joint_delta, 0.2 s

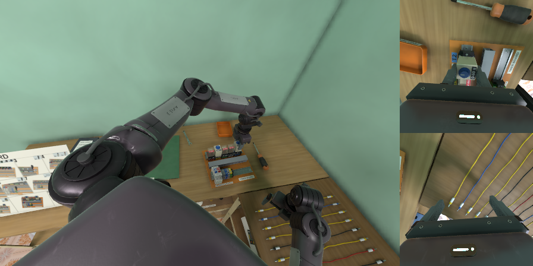R joints 0 -3 -15 103 -12 -103 26, 432 -102 60, 0 0 -100, 0 -100 0, 110. L joints 87 21 -116 54 -66 13 -88, 609 211 89, 0 0 -100, -57 -82 0, 43. Torso joints 806. Base. Head 43 48. Camera 114 55 715, 49 46 -75, 68 -73 0

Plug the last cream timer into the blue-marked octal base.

L498503500502502498500490 B500500500
